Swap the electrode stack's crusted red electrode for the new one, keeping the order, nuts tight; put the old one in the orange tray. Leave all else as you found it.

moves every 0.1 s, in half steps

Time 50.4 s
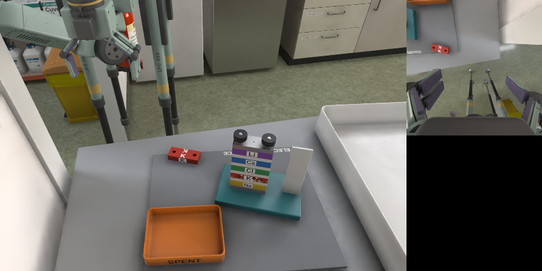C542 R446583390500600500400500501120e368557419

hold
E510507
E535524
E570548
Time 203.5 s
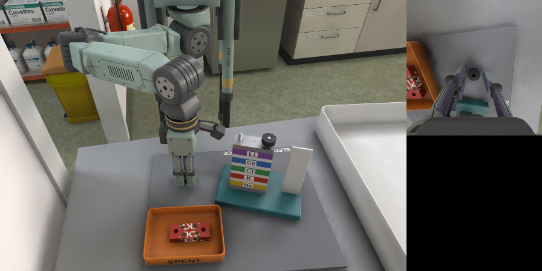C542 R488631363500600500506500600038e422584423

R498516500
R500508500
hold
hold
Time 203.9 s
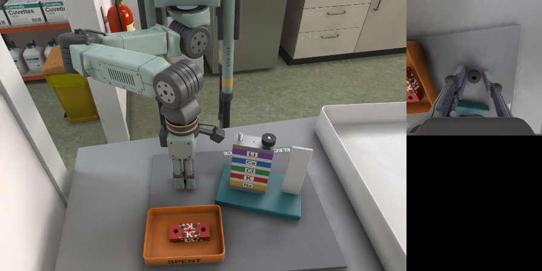C542 R487633363500600500506500600038e422586423

R500500500500500500476
hold
hold
hold
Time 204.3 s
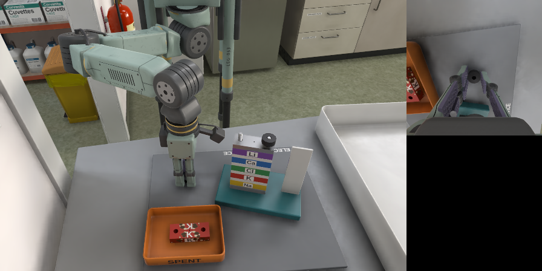C542 R487633363500600500506500600026e422586423

hold
hold
hold
hold
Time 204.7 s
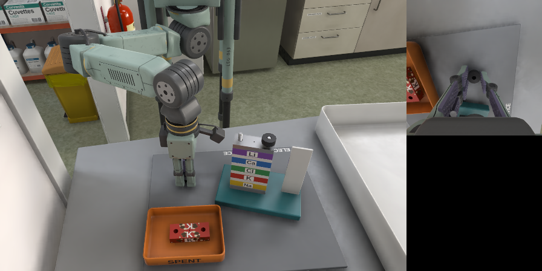C542 R487633363500600500506500600025e422586423

hold
hold
R500482500
R500462500500498500500
R502434500500484500500
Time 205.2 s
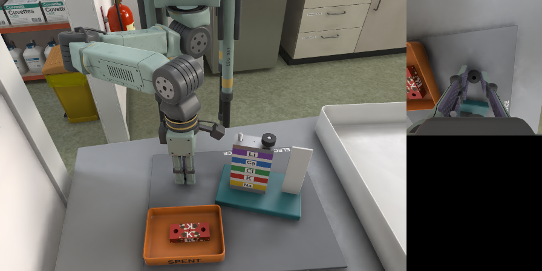C542 R487629363500600500506500600025e422584423

R502414500500468500500e518446502
R506396497500460500500e526430503
R510390497500458500500e530436500
R515390496500458500500
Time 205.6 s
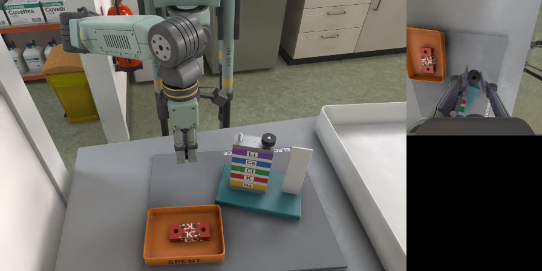C542 R489610362500600500481500598025e426572424

R515390496500458500500
R525404493500458500500
R537420491500458502500
R558444485500458502500
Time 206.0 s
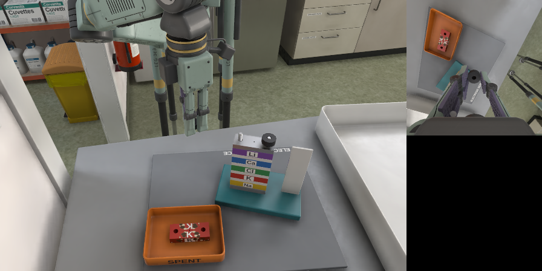C542 R494589361501600500452500588025e435564420

R575466481500460502500
R586486476500460500500
R586500476500460500500
R567508482498464500500
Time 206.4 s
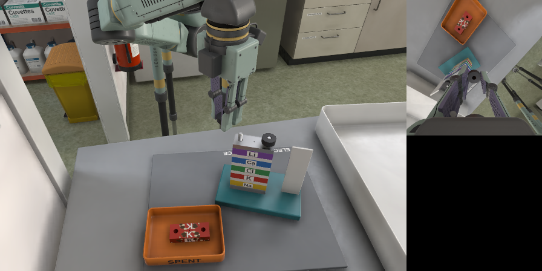C542 R510585357500600501429499571025e450563412

R544512489498472500500
R519516494
R506520497500494498500
R500518500
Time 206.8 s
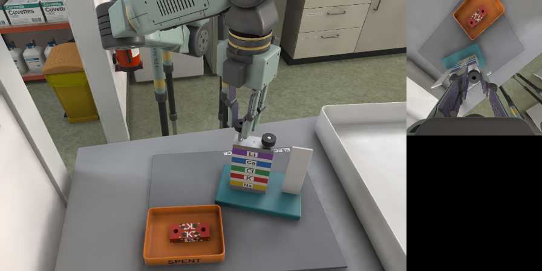C542 R516588355500600500421500561025e454565409

R498514502
R500510500
R500508500
hold
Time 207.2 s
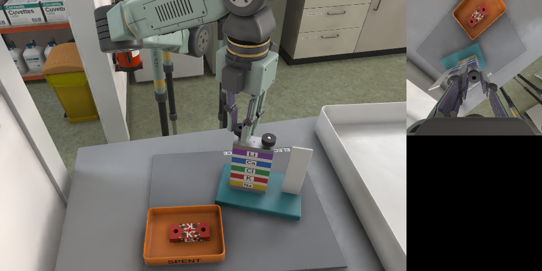C542 R516590355500600500421500561025e453566409

hold
R500500500
hold
R500502500
R500508500
R500512500
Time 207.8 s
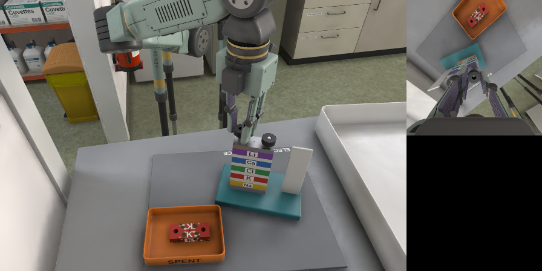C542 R516591355500600500421500561025e452566409

R500512500
R500508500500508500500
R500504500500546500500
R500502500500586500500
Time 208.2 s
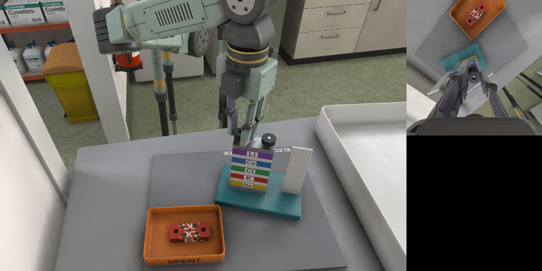C542 R516593356500600500428500569025e452566409

R500504500500610500500
R498504500500616500500
R498504500500614500500
R500504500500614500500
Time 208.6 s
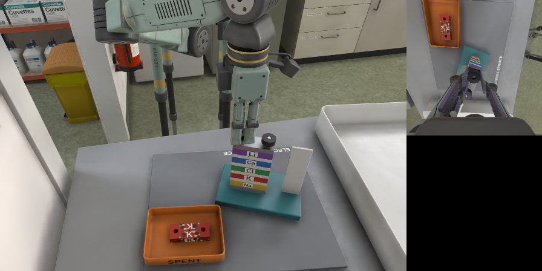C542 R516593356500600500490500599025e451561412

R500504500500614500500e501484510
R500504500500618500500e500492504
R500504500502614500500
R500504500500616500500e498502500
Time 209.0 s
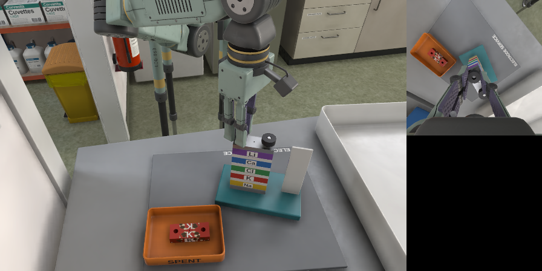C542 R516593355500600500572500570025e452558413

R500504502500616500500
R500504502502614500500e498508498
R500504502502614500500
R500504500500614500500e498504498
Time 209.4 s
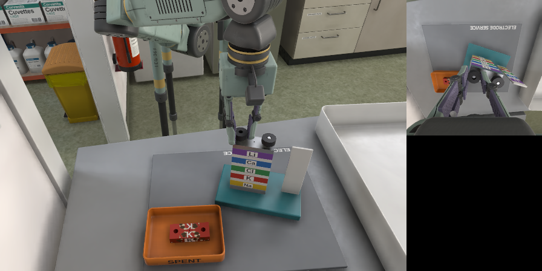C542 R516593355500600500600500495025e452558414

R500504500500614500500e498504498
R500504500500614498500e499508496
R500504500500614498500e498504498
R500504500500614498500e498500500
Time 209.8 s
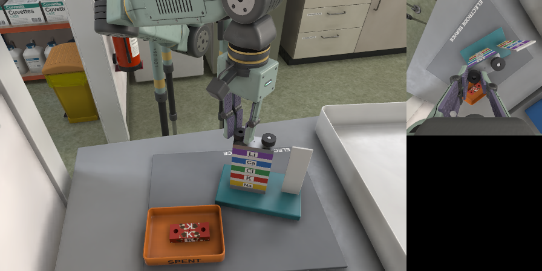C542 R516593355500600500566500425025e452559413

R500504500500616498500e498502498
R500504500500616500500
R500504500500616500500
R500504500500606500500e502478514
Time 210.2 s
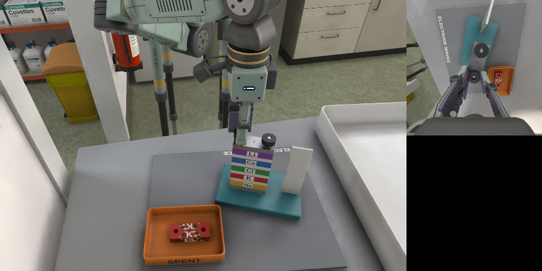C542 R516593355500600500490500400025e452556415

R500504500500570500500
R500502500500530500500
hold
hold
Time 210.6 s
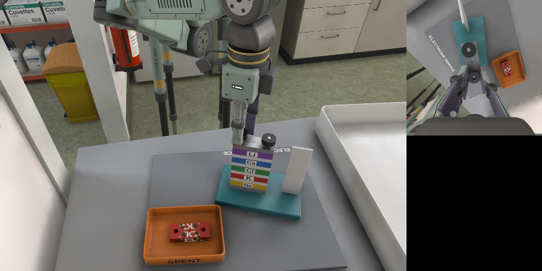C542 R516593355500600500460500409025e453555416

R500502500500498500510
R500502500500490500509
R500502500500452500500
R500500500500412500500
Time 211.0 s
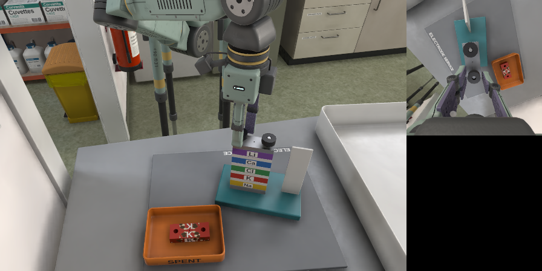C542 R516593355500600500465500406034e452556415

R502500500500388500500
R502500500500382500500
R500500500500382500500
R500500500500384500500
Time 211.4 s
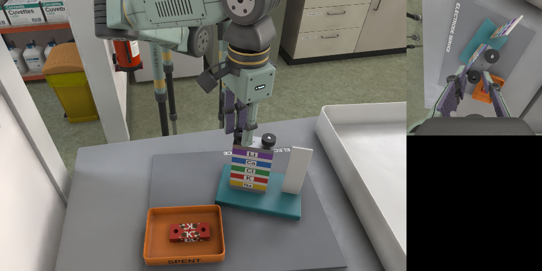C542 R516593355500600500549500413034e452561412

R500500500500382500500e500532482
R500500500500382500500
R500500500500382500500
R500500500500386500500
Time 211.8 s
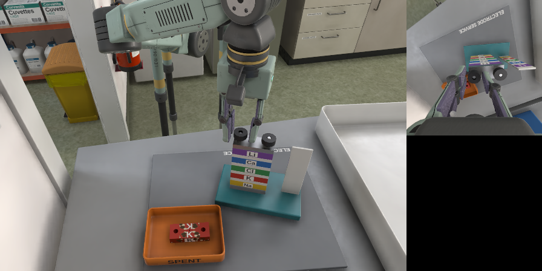C542 R516593355500600500597500478034e452567409

R502500500500382500500e500504498
R500500500500380500500
R500500502500382500500
R500500502500384500500e500498502
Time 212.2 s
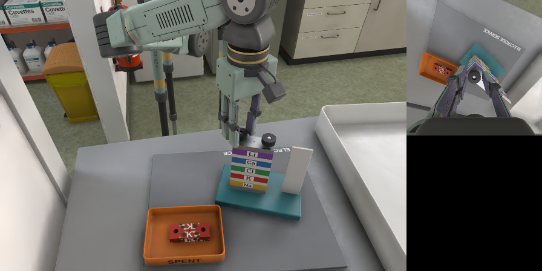C542 R516593356500600500582500557034e452569408

R500500500500382500500
R500498500500382500500e500496502
R500502500500384500500e498494504
R500500500500384500500
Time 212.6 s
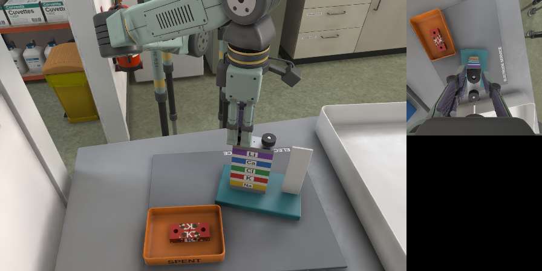C542 R516593356500600500514500599034e452568408

R498500500500384500500e500506498
R500500498500386500500e500496502
R500500498500382500500
R500498500500380500500e500496502
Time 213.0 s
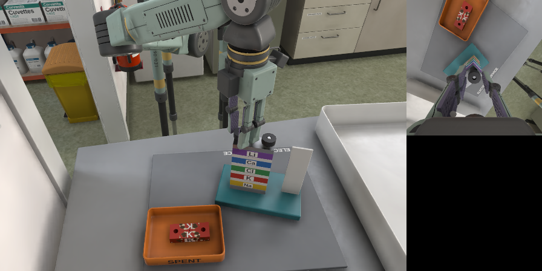C542 R516593355500600500444500583034e452568408

R500500500500384500500e498496504
R498500500500382500500
R500500500500384500500e500502500
R500500498500386500500e500496502
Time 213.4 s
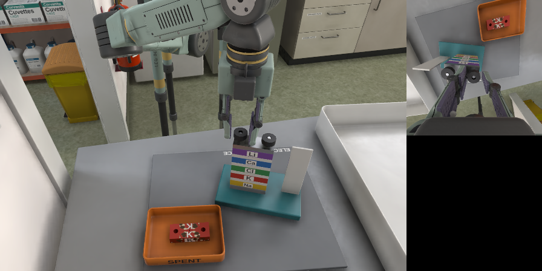C542 R516593355500600500400500504034e452568408

R500498500500386500500
R500500500500390500500
R500502500500428500500
R500500500500472500480
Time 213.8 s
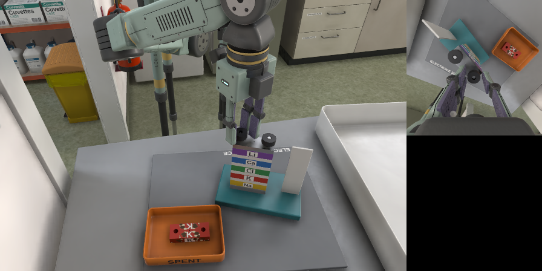C542 R516593355500600500421500439034e452570407

R500500500500496500500
R500500500500510500500
R500500500500548500500
R500500500500590500500
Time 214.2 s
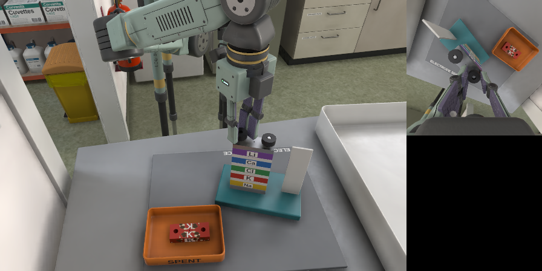C542 R516593355500600500415500448025e452570407

R500500500500614500500
R500500500500618500500
R500500500500616500500
R500500500500620500500
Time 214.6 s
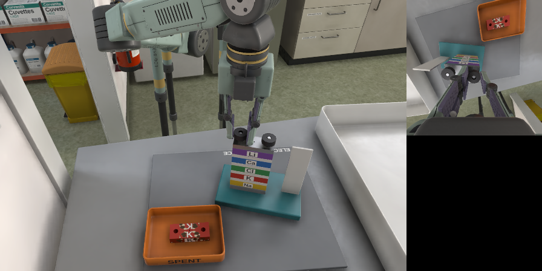C542 R516593355500600500403500525025e451565410

R500500500500620500500e500468518
R500500500500618500500
R500500500500618500500
R500500500500618500500e501490506
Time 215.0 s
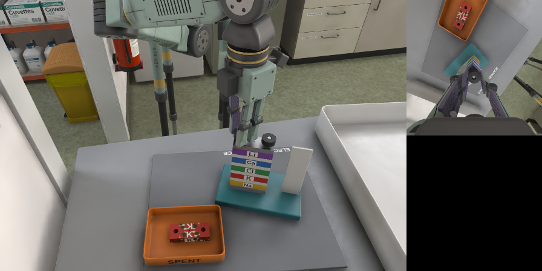C542 R516593356500600500455500589025e452559413

R500500500500618500500
R500500500500620500500e500504496
R500500500500620500500
R500500500500616500500e500502498
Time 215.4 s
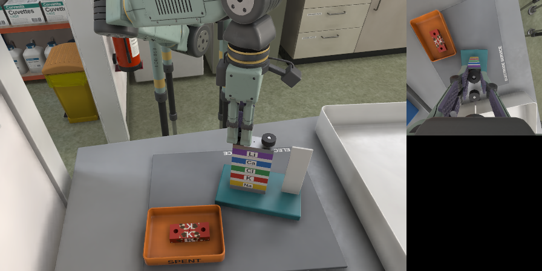C542 R516593356500600500536500593025e452558413

R500500500500618500500e502500500
R500500500500618500500e500506496
R500500500500616500500e500502498
R500500500500618500500e500504496
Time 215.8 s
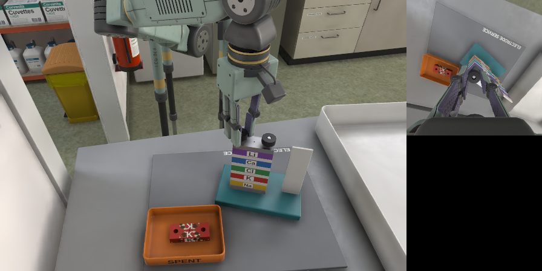C542 R516593355500600500593500536025e452559413

R500500500500618500500e500502500
R500500500500620498500e500496502
R500500500500618500500e500500500
R500500500500618500500
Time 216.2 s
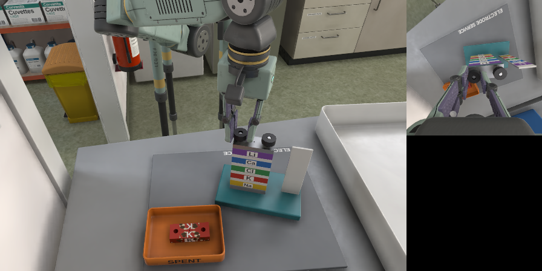C542 R516593355500600500594500465025e452559413

R500500500500620500500e498502502
R500500500500618500500e498500502
R500500500500618500500e499508496
R500500500500620500500
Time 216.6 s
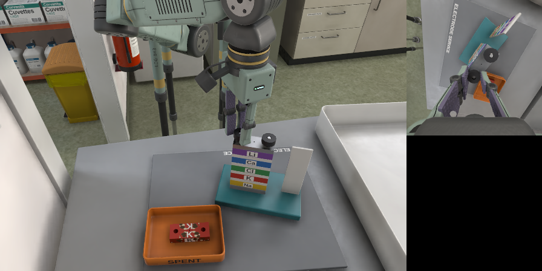C542 R516593355500600500527500404025e452559413

R500500500500620500500e501486510
R500500500498608500500
R500500500500572500500
R500500500500530500500
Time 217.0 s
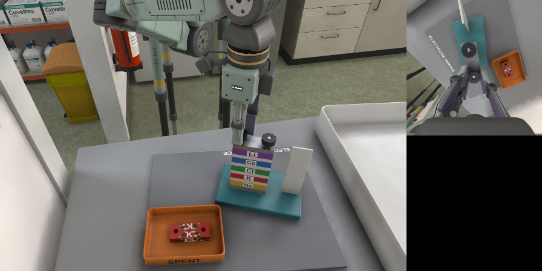C542 R516593355500600500457500410025e452555415

hold
hold
R500500500500500500510
R500500500500490500509
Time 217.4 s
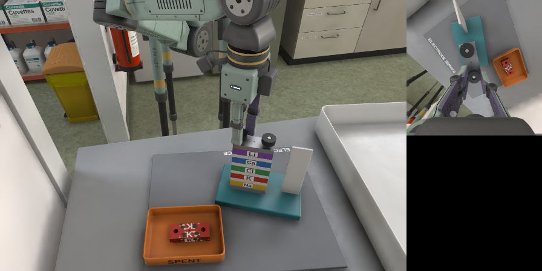C542 R516593355500600500455500411026e452555415

R500500500500452500500
R500500500500410500500
R500500500500388500500
R500500500500380500500
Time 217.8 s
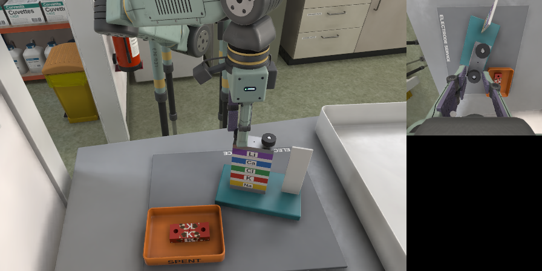C542 R516593355500600500515500401034e452559413

R500500500500380500500
R502500500500380500500e498534482
R502500500500382500500
R500502500500382500500
